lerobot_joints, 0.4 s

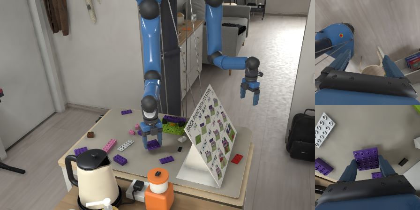R joints 32 14 87 0 -100 -23, 456 -449 55, 1 0 -100, 16 99 0, 63. L joints -1 -2 109 0 -107 -93, 420 213 72, 0 0 -100, 100 -6 0, 94. Torso joints 735. Base. Camera 1527 -988 938, -77 41 -49, 50 86 -6
{"right_j1.pos": 31.9, "right_j2.pos": 13.7, "right_j3.pos": 87.1, "right_j4.pos": 0.0, "right_j5.pos": -100.3, "right_j6.pos": -22.8, "right_grip.pos": 67, "left_j1.pos": -0.5, "left_j2.pos": -1.8, "left_j3.pos": 109.3, "left_j4.pos": -0.2, "left_j5.pos": -107.3, "left_j6.pos": -92.7, "left_grip.pos": 100, "t1.pos": 734.6, "forward.pos": 0.0, "left.pos": 0.0, "turn_left.pos": 0.0}

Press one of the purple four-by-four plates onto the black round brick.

{"right_j1.pos": 22.7, "right_j2.pos": -0.1, "right_j3.pos": 105.4, "right_j4.pos": 0.2, "right_j5.pos": -105.3, "right_j6.pos": -32.8, "right_grip.pos": 56, "left_j1.pos": -0.5, "left_j2.pos": -1.9, "left_j3.pos": 109.4, "left_j4.pos": -0.2, "left_j5.pos": -107.3, "left_j6.pos": -92.7, "left_grip.pos": 100, "t1.pos": 734.6, "forward.pos": -0.1, "left.pos": 0.1, "turn_left.pos": 0.0}
